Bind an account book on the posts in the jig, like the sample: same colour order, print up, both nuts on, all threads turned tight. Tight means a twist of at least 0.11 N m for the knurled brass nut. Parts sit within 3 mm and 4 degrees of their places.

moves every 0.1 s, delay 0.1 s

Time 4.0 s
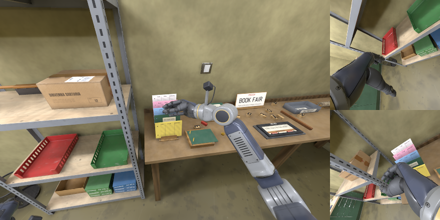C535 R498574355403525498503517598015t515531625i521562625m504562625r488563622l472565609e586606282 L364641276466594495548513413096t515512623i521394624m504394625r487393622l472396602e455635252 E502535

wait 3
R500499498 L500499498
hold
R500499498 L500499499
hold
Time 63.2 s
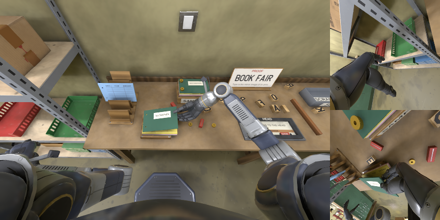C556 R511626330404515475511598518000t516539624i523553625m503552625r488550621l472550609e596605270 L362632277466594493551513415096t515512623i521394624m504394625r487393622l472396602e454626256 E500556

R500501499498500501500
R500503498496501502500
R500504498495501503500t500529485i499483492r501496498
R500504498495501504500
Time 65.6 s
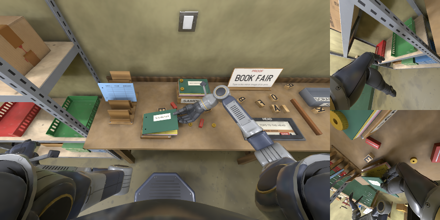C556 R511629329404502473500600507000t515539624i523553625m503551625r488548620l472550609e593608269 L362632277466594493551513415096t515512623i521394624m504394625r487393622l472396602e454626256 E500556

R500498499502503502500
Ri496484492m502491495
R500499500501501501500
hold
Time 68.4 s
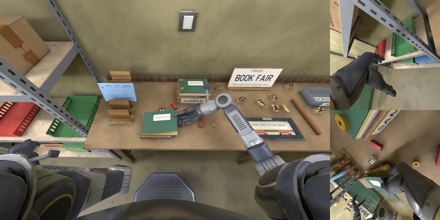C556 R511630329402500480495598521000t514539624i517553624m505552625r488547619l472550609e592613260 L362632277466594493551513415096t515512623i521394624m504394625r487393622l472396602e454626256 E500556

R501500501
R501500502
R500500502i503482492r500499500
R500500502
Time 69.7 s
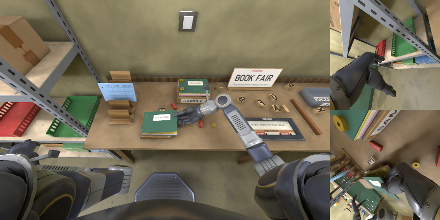C556 R511631329402500480496598521000t514539624i517553625m505552625r488548619l472550609e591613260 L362631277466594493551513415096t515512623i521394624m504394625r487393622l472396602e454626256 E500556

R499501501
hold
R500499500500500499500
R500499500500500498500
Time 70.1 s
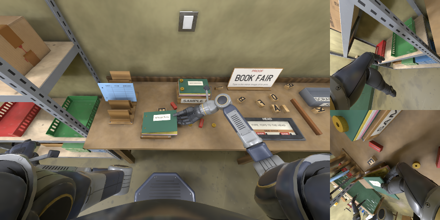C556 R511632329402500480495598521000t514539624i517553625m505551625r488548619l472550609e591613260 L362631277466594493551513415096t515512623i521394624m504394625r487393622l472396602e454626256 E500556

R499499499500500497500
R499499499500500497500
R500499500500500498500
R500499500500500498500
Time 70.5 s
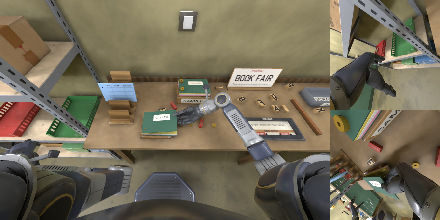C556 R511632329402503480499598521000t514539624i517553625m505551625r488548619l472550609e592612261 L362632277466594493551513415096t515512623i521394624m504394625r487393622l472396602e454626256 E500556

hold
R500500499500500499500
hold
hold
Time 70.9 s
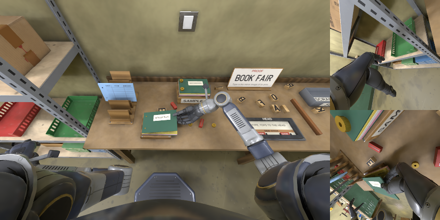C556 R511632330402506480502598521000t514539624i517553625m505551625r488548619l472550609e592611262 L362632277466594493551513415096t515512623i521394624m504394625r487393622l472396602e454626256 E500556

hold
R500497499497500494500t500516494i502489496m500496498r500499500
R500496499493500488500t500499500i500499500m500499500r500499500
R499495500491499486500t500499500i499502500m500501500r500501500l500502500
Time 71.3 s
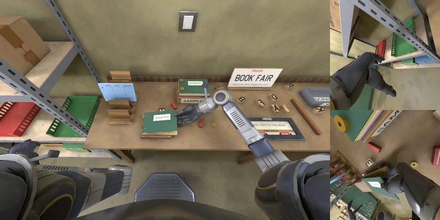C556 R511632330403511479508598517000t514539624i517554625m505552625r487548620l472550609e593610264 L362631277466594493551513415096t515512623i521394624m504394625r487393622l472396602e454626256 E500556

R499495500490499486500t500498500i499503500m500503500r500503500l500503500e506477531
R499496500490499485500t500498500i499505500m500504500r500504500l500505500e504475532
R499496499491499486500t500495499i500507500m500508500r499509501l500509500
R499497499494500491500t501495499i501506500m500507500r500509500
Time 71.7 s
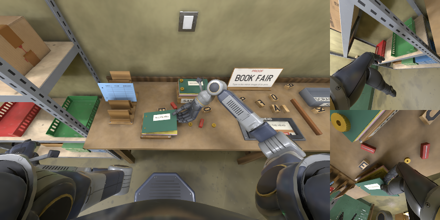C556 R510631330408529475530595503006t514535625i517556625m505555625r487553620l473554609e596601276 L362632277466594493551513415096t515512623i521394624m504394625r487393622l472396602e454626256 E500556

R500498499498500497500t501497500i502504501r501510500l500506500
R502500499i502502501m499502500r501508500l500506500
R505501499m499501500r501506501l500504500
R506502499i502500500r500501501
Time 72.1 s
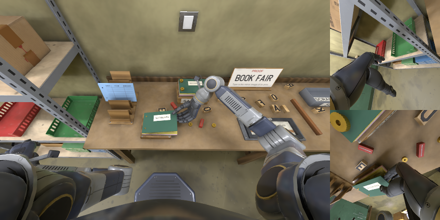C556 R511631330409533474534594500016t514531624i519562625m504562625r487565621l472563609e595597281 L362632277466594493551513415096t515512623i521394624m504394625r487393622l472396602e454626256 E500556

R507503499i502500500r500498501
R507504499r500496500
R507504499
R506504499
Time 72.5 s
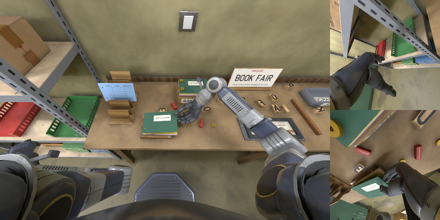C556 R514632330409533474534594500016t515531625i521562625m504562625r488563622l472565609e596598279 L362632277466594493551513415096t515512623i521394624m504394625r487393622l472396602e454626256 E500556

R505504499
R505504499
R505503499
R506501499
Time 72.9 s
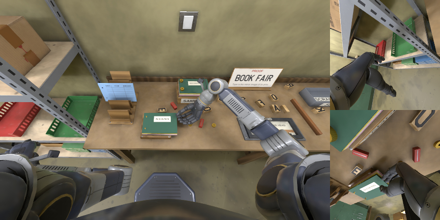C556 R516634330409533474534594500016t515531625i521562626m504562625r488563622l472565609e597599278 L362632277466594493551513415096t515512623i521394624m504394625r487393622l472396602e454626256 E500556

R507500499
R508497499
R509493499
R511484499
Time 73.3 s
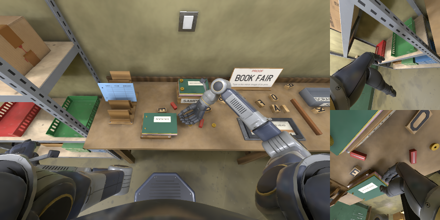C556 R519634330409533474534594500016t515531625i521562625m504562625r488563622l472565609e598599276 L362632277466594493551513415096t515512623i521394624m504394625r487393622l472396602e454626256 E500556

R513476499500500499500
R517472499500500494500e512480507
R519471499500500490500e513473511
R517474499500500488500
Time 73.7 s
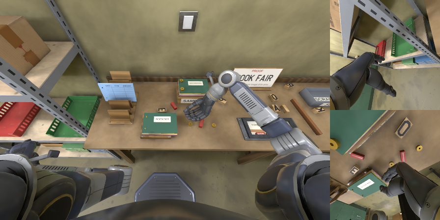C556 R526624330411539474540592500016t515531625i521562625m504562625r488563622l472565609e601594277 L362631277466594493551513415096t515512623i521394624m504394625r487393622l472396602e454626256 E500556

R514479500500500489500
R510485500500499492500
R507490499500499494500
R503494499
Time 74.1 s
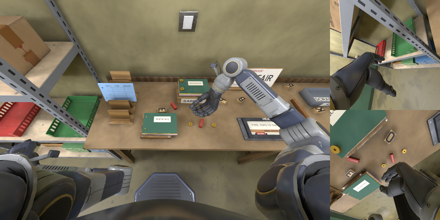C556 R532616330418551474553585500016t515531625i521562625m504562625r488562622l472565609e605584281 L362632277466594493551513415096t515512623i521394624m504394625r487393622l472396602e454626256 E500556

hold
hold
R500500499
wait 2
Rt500499500i500502500
Rt500490502i499513503m500492494r500496497l500499499
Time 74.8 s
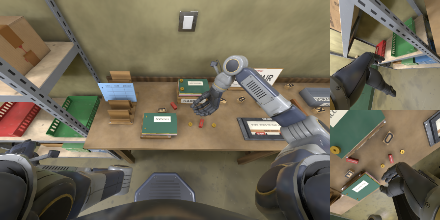C556 R533615330419553474554584500016t515531625i521562625m504562625r488562622l472565609e605583282 L362632277466594493551513415096t515512623i521394624m504394625r487393622l472396602e454626256 E500556

Rt500475502i497529502m501482476r501482484l504488494
Rt501464500i496536499m502481459r502476465l507475477
Rt501467497i495530496m502491460r503482456l506477463
Rt501479496m501498477r501496465l502489461
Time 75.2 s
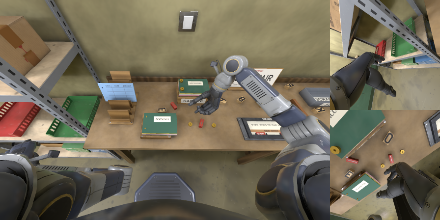C556 R533615330419553474554584500051t515503627i518595627m505542593r490540596l478545595e605583282 L362632277466594493551513415096t515512623i521394624m504394625r487393622l472396602e454626256 E500556

Rt500490497m501500492r500503482l500498476
Rm500500495r500501494l500501488
Rm500501496r500500495l500500495
Rr500500498
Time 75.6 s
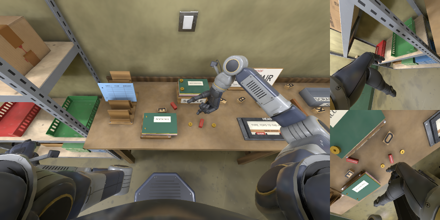C556 R533615330419553474554584500070t515488623i515603625m506543576r490540569l479539562e605583282 L362632277466594493551513415096t515512623i521394624m504394625r487393622l472396602e454626256 E500556

Rr500500498
Rr500500499
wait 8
Ri500502499
hold
hold
hold
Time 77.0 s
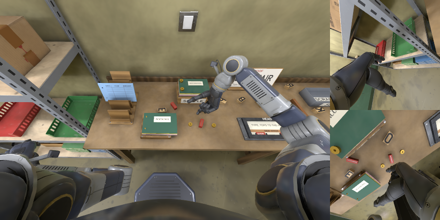C556 R533615330419553474554584500070t515488623i515601625m506543574r490540566l478539560e605583282 L362632277466594493551513415096t515512623i521394624m504394625r487393622l472396602e454626256 E500556

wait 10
Rt500502501i499500500
R500499499502497499500t500515501i500492500
R500499499504494499500t500517500i500489500
R500498499506491498500t500514498i500490497
R500498499508488497500t500509493i500490488
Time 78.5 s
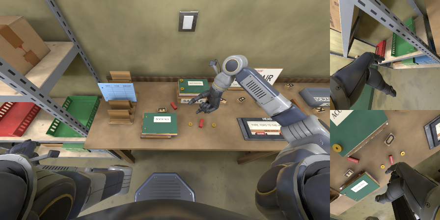C556 R533615330421555471555583507050t515502624i515592625m506543574r490540566l478539560e605582282 L362632277466594493551513415096t515512623i521394624m504394625r487393622l472396602e454626256 E500556

R499498498509486497500t501511486i501488482
R499498498510486498500t500510485i501489485
R499498499510486498500t501511489i501490493
R499499499510485497500t500503497i500499500e503492502
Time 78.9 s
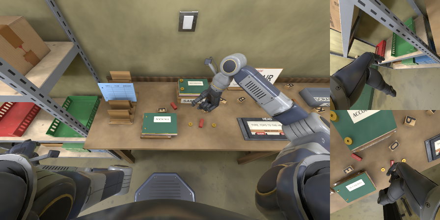C556 R533615329431562464554578530030t516515609i516577608m506543574r490540566l478539560e605581283 L362632277466594493551513415096t515512623i521394624m504394625r487393622l472396602e454626256 E500556

R499499498510485497500t501508497i501494498m500500498r500500498l501500498
R499498498510486497500t500503499i500498499m500500499r500501500l501500500
R500498498510486497500t500508497i501491497m500500498r500500498l500500498
R499499498510486497500t500499500i500499501m500500501r500500501l500500501
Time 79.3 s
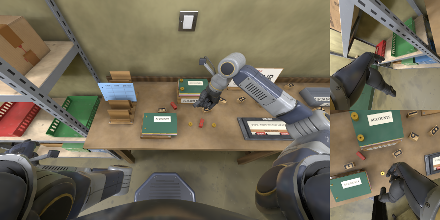C556 R533614329441570460550571551021t517522606i517572607m506544573r490540565l479539559e606578284 L362631277466594493551513415096t515512623i521394624m504394625r487393622l472396602e454626255 E500556

R499499498510485497500t500501500i500497500r499500500l500500499
R499498498510485497500t500498501i499503502r500500501l500500501
R499498498510486497500
R499499497509486497500e504495497
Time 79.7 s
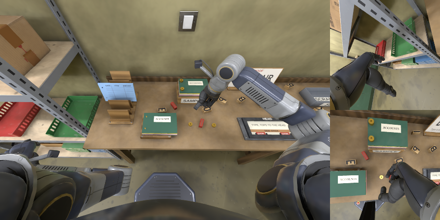C556 R533614328456580459537558573019t516523606i517570607m506544574r490540566l479539559e607577283 L362631277466594493551513415096t515512623i521394624m504394625r487393622l472396602e454626255 E500556

R499500497509485497500
R500500497510485497500
R499500497510486497500
R499500497509486497500
